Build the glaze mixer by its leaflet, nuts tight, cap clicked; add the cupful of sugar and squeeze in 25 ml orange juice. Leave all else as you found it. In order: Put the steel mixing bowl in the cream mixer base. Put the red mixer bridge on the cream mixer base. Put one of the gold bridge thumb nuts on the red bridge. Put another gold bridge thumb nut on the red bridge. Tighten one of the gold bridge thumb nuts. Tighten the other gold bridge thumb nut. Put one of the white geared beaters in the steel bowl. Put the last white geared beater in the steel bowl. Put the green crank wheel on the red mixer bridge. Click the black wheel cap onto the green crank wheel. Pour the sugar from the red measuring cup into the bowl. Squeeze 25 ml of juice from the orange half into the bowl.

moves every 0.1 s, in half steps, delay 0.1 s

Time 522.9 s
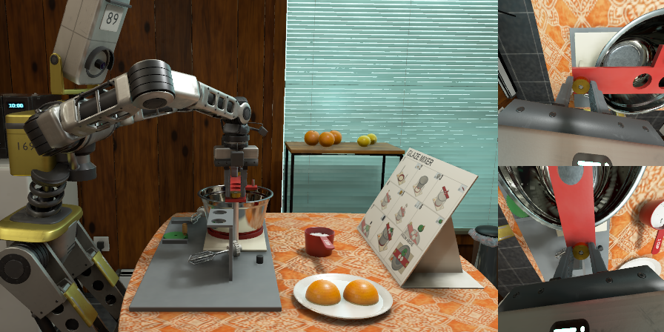C511 R489574548500600500599500514028e448501491 L487574616500600501480501402030e439517670

hold
R502500500500504500500 L502500500500504500500
hold
hold
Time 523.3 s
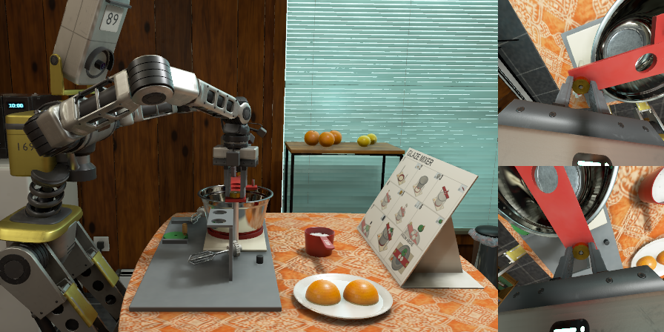C511 R489574548500600500599500484028e448499492 L487574616500600501451501413030e439517670

R502500500500500500514 L502500500500498500512
hold
hold
L498500500
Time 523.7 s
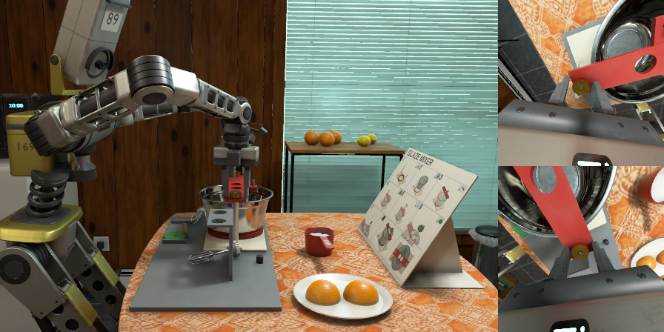C511 R489574548500600500599500483042e448499492 L487574616500600501452501412042e439517670

R498500500500492500500 L498500500500492500500e498492500
R498500500500452500500 L500500500500454500500e498490500
R500500500500410500500 L500500500500414500500
R500502498500390500500 L500502500500394500500
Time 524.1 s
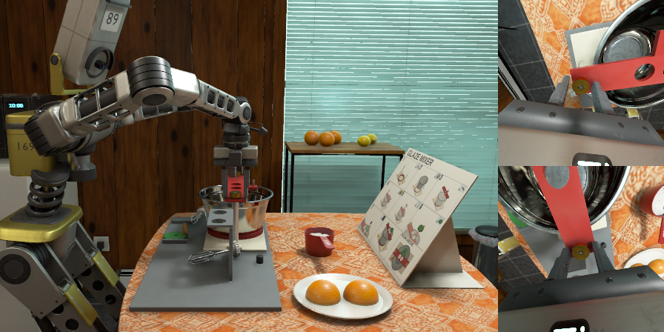C511 R489574548500600500600500508043e448500492 L487574616500600501473501404042e439516669

R500502498500386500500 L500502500500390500500
R500500500500386500500 L500500500500390500500e498488498
R500500500500386500500 L500500500500390498500
R500500500500386500500 L500498500500390498500
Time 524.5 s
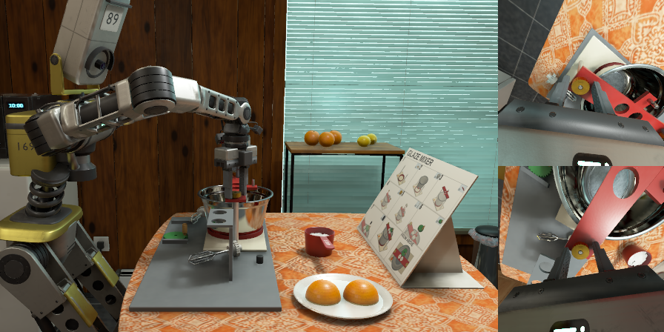C511 R489574548500600500561500580043e449504490 L487574616500600501552501414042e439515669

R502500500500386500500e501510494 L500500500500390500500
R500500500500386500500 L500500500500390500500
R500500500500386500500 L500500500500390500500
R500500500502386500500 L500500500500392500500e498486496
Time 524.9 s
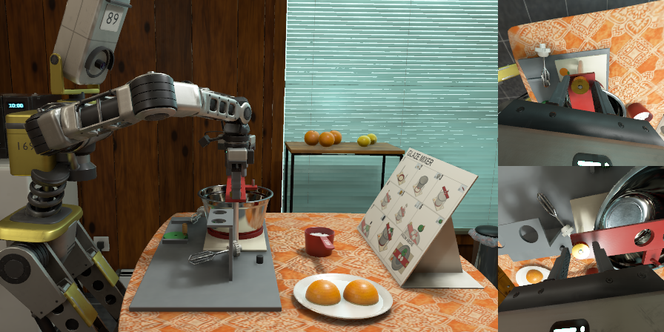C511 R489574548500600500480500598043e450507489 L487574616500600501598500479042e438513669

R500500500502386500500 L500500500500390500500
R500500500500386498500 L500498500500390498500
R500500500500386500500e502506500 L500500500500390500500
R500500500500386500500 L500500500500390500500
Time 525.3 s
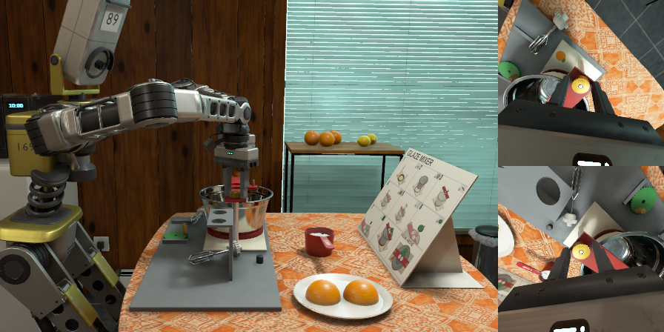C511 R489574548500600500413500550043e450511487 L487574616500600500582500557042e438511668

R500500500500386500500 L500500500502390500500
R500500500500386500500 L500500500502390500500e497482494
R500500500500386500500 L500500500500390498500
R500500500500386500500 L500500500500390498500
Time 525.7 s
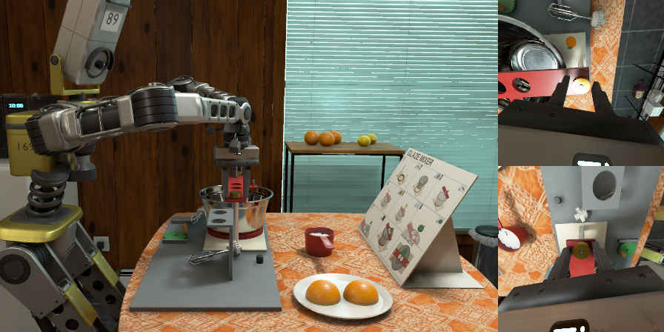C511 R489574548500600500405500468043e451513487 L487574616500600501514499599042e438508667

R500502502500386500500 L498500500500390500500
R500500500500386500500e500504498 L500500500500390500500
R500500500500386500500 L500500500500390500500
R500500500500386500500 L500500500500390500500e499482490
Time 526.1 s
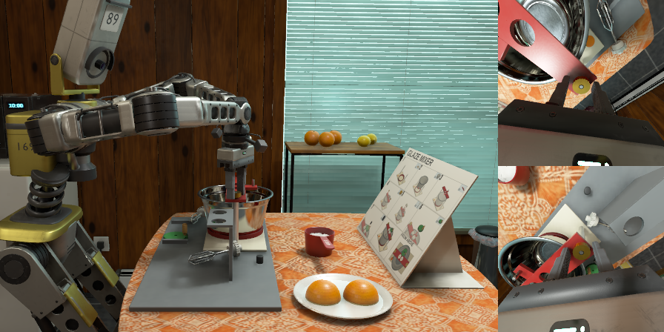C511 R489574548500600500462500408043e451515487 L487574616500600500437500578042e437506667

R500502500500394500500 L500500500500398500500
R500500500500432500500 L502500500500436500500
L500500500
R500500500500496500500
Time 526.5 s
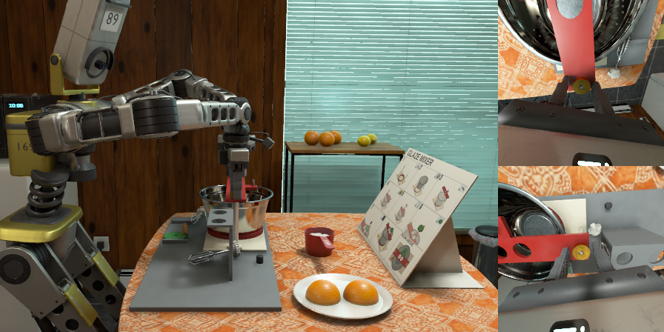C511 R489574548500600500521500402042e451517486 L487574616500600500405500531042e437503665

L500500500502500500500
hold
hold
R500500500500500500460 L500500500500500500460
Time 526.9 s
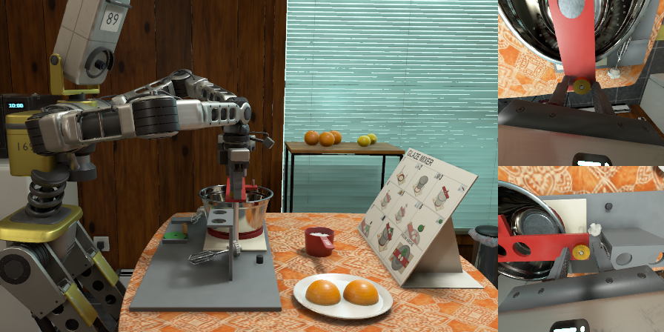C511 R489574548500600500523500403042e451517486 L487574616500600501404499529042e437503665

R500500500500500500460 L500500500500500500460
R500500500500500500460 L500500500498500500469
hold
R500500500500508500500 L502500500500508498500
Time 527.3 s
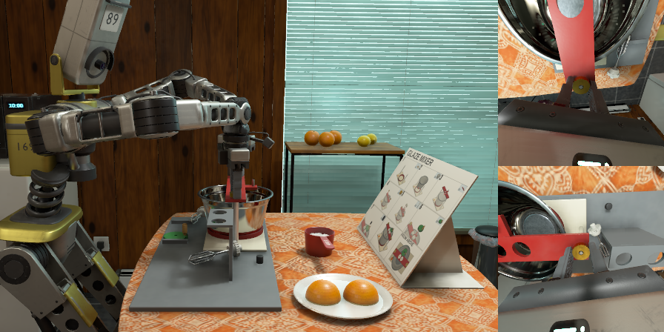C511 R489574548500600500523500403031e451517486 L487574616499600501404499529028e437503665

R500500500500548500500 L502500500500546498500
R500500500500590500500 L502500500498588500500
R500500500500610500500e498486502 L502500500498608500500
R500500500500614500500 L502500500498610500500
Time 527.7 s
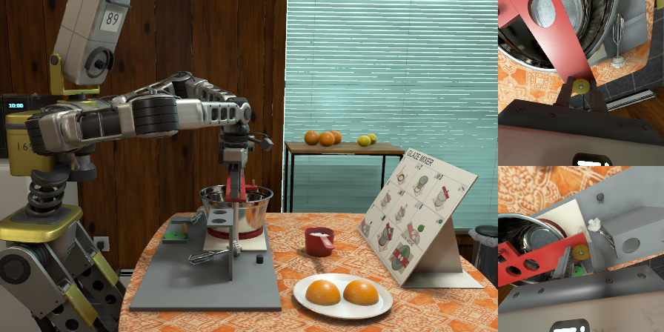C511 R489574548500600500478500402031e451517486 L487574616500600501426499567028e437504666

R500500502500614500500 L502500500498610500500
R500500502500614500500 L502500500498610500500e500508504
R500500502500614500500 L502500500500610500500
R500500502500614500500e498486504 L502500500500610500500
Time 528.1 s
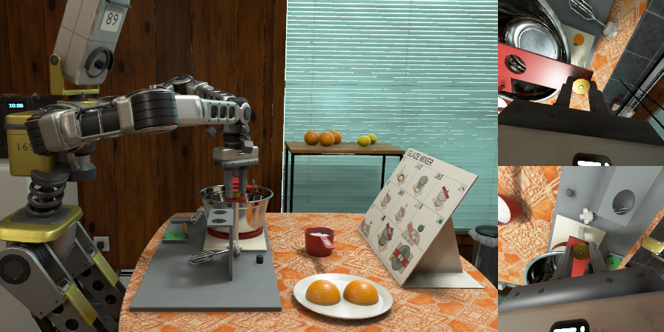C511 R489574548500600500412500452031e451514487 L487574616500600501498499600028e437507667

R500500502500614500500 L502500500500610500500
R502500502500614500500 L502500500500612502500
R502500502500614500500 L502500500500612502500
R502500502500616500500e499484506 L502500500498610502500
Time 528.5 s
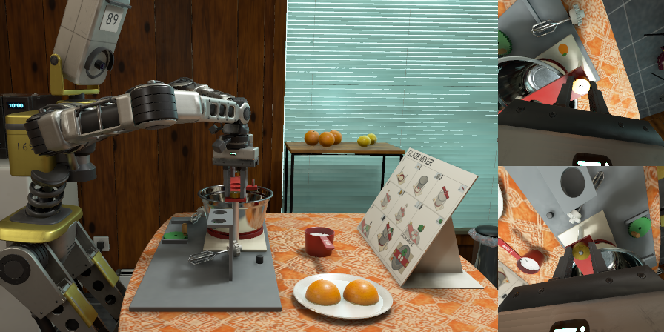C511 R489574548500600500406500534031e450512487 L487574616500600501572499569028e438510668

R502500502500616500500 L502500500498610502500
R502500502500614500500 L502500500500610502500e500506502
R502500502500614500500 L502500500500610502500
R502500502500614500500 L502500500500610502500
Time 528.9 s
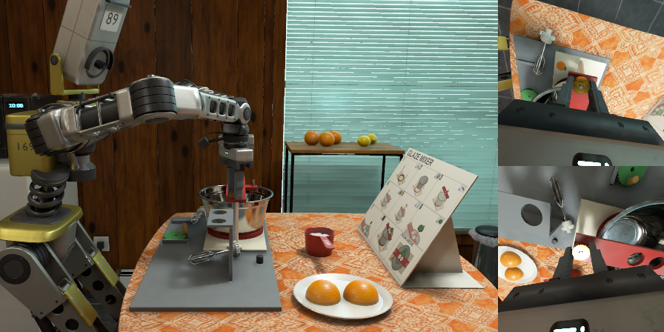C511 R489574548500600500463500593031e450509488 L487574616500600501600500495028e438512669

R504500502500614500500 L502500500500612502500
R504500502500616500500e497480506 L502500500500612502500e502506498
R502500502500616498500 L502500500500614502500
R500500502500614498500 L502500498500616500500
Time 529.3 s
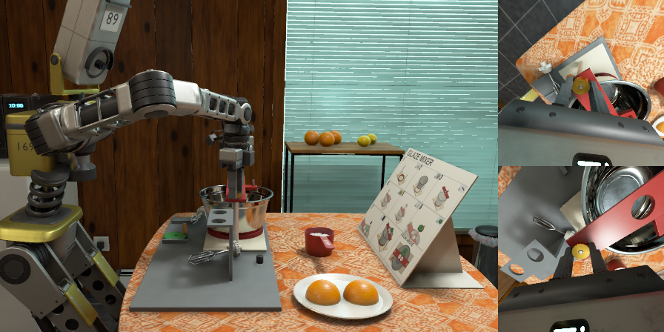C511 R489574548500600500546500589029e449506489 L487574617500600501565501424031e438514669

R500500502502616500500 L500500498500614502500
R500500502502618500500 L500500498500612502500e502502498
R502500502500618500500e495476512 L502500500500612502500
R502500500500610500500 L500500500500606502500
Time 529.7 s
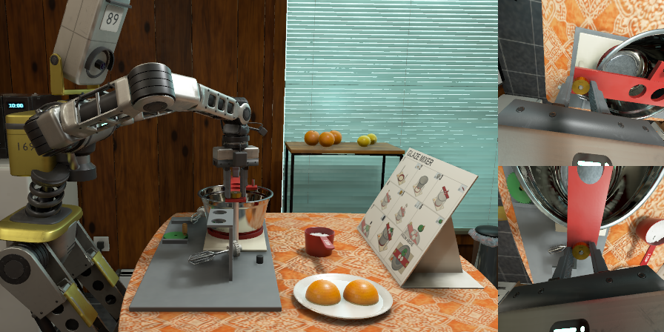C511 R489574548500600500597500525031e449503490 L487574616500600500488500401031e438516670

R502500500500570500500 L500500500500568500500
hold
R502500500
L500500500500500500500
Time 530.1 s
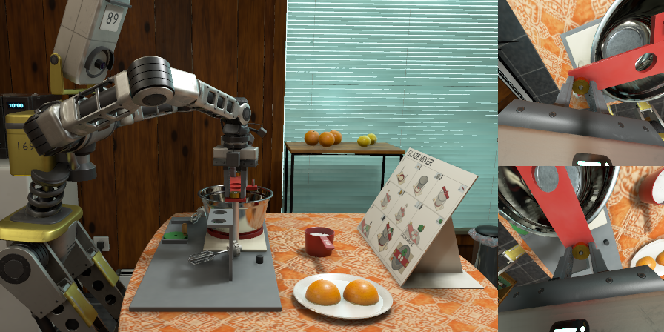C511 R489574548500600500599500485030e448500492 L487574616500600500450500414028e439517670

hold
R502500500500504500512 L500500500500500500513
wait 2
R500500500500500500500
L500498500
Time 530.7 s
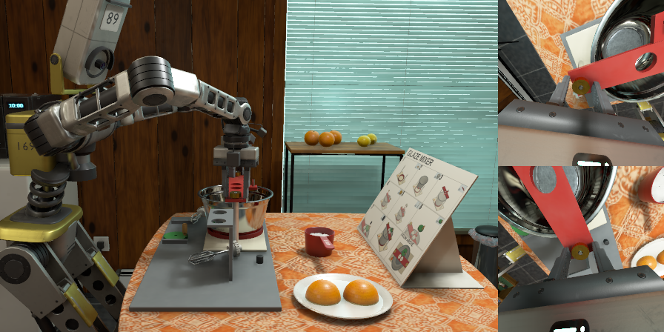C511 R489574548500600500599500483042e448500492 L487574616500600500450500414041e439517670

L500480500
R498498500 L496460504500496500500
R498482500 L482456522492478503500
R498464496 L466468541484456505500
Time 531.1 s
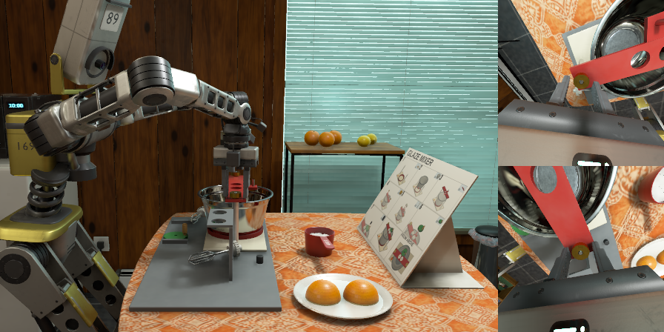C511 R489574548500600500599500483042e448500492 L486569617500600500452500412041e438515670

R488456477 L455482556479436510500
R474462452 L449494561475422514500
R457476426 L447504561474418518500
R448490410 L449512559472418523500
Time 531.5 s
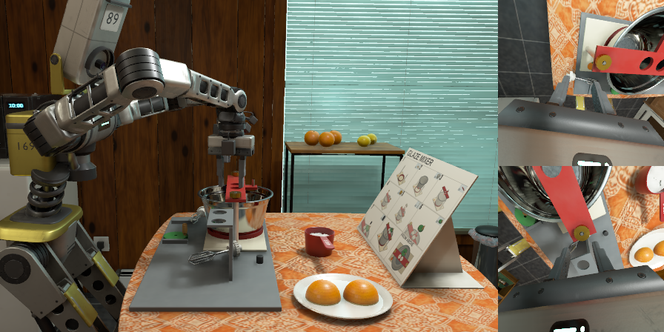C511 R486566543500600500599500483042e444496486 L478566627497599485493484401041e425517684

R445496404 L456532550474420528500e422528549
R447498404 L464554541475422534500e433528536
R452498412 L471568533475424538500e444530527
R459498425 L474574528476426542500
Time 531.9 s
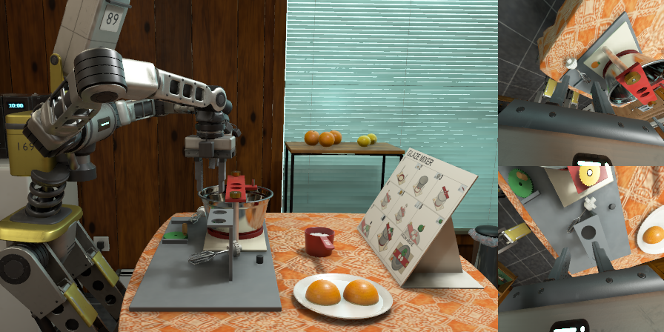C511 R474564520501600501599500483042e430497467 L467574639493591460560472426041e409523695

R469498443 L478576522478428546500
R478500460 L480576520480432546500
R488500479 L481574514484444542500
L485570507487460531500
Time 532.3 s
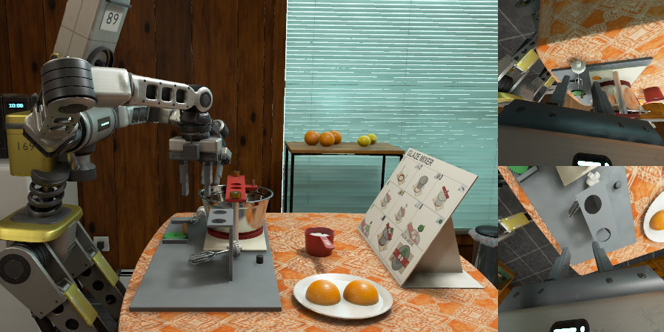C511 R468564510500600501599500483042e420502456 L462590644490580441595490471041e401529698

L489556493491480517500
L494540482499494506500
L497520484
hold
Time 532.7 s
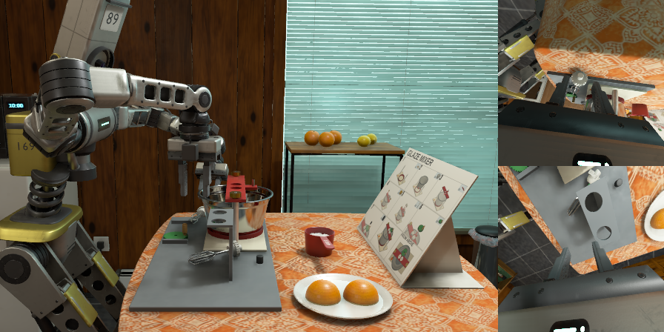C511 R467564509500600500599500483042e419502456 L461601643490576436599500485041e402533697

hold
hold
L499512484504500498492
L497526470508502495500
L495534464508502497500e523502492
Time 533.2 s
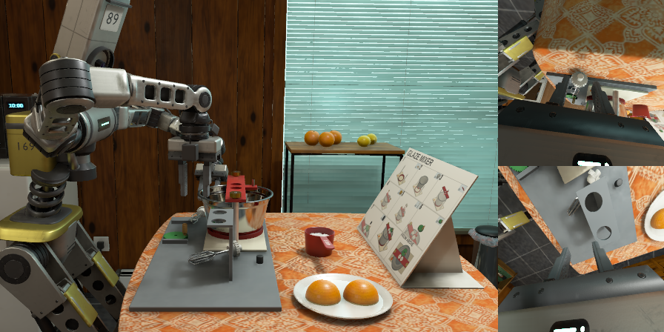C511 R467564509500600500599500483042e419502456 L460602641490577437599500485034e402533697

L497532468
L498526476
L497520484
L497510492
